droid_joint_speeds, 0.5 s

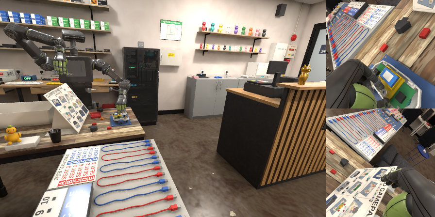R joints 142 24 -114 116 95 -69 87, 423 -43 1107, 0 0 -100, 100 0 0, 96, tips 15 -12 123, 21 106 124, 4 106 125, -13 107 122, -28 104 102. L joints 36 44 -29 85 55 -65 -6, 564 311 805, -1 1 -100, -92 38 1, 7, tips 15 -31 124, 15 -63 125, 6 -43 73, -10 -40 65, -22 -39 59. Torso joints 380. Base. Camera 1747 138 1244, -86 40 -32, 41 91 4

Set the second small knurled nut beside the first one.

[0.00, 0.00, 0.00, 0.00, 0.00, 0.00, 0.00, 0.00, 0.000, 0.000, 0.000, 0.000, 0.000, 0.000, 0.000, 0.000, 0.000, 0.000, 0.000, 0.000, 0.000, 0.000, 0.000, 0.01, 0.00, 0.00, -0.03, 0.09, 0.00, -0.14, 1.00, 0.003, -0.025, -0.007, 0.004, 0.024, -0.007, 0.000, 0.000, 0.000, 0.000, -0.001, -0.002, 0.001, 0.000, -0.002, 0.000, 0.000, 0.000, 0.000]
